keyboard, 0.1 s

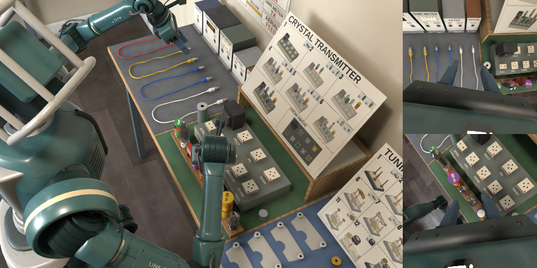R 31 902 676, 0 86 51, 100 0 0, 50. L -54 815 1075, 53 84 9, 16 1 -99, 50. Base. Camera 1080, 0 76 65, 100 0 0

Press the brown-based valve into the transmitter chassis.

R> f11 w2
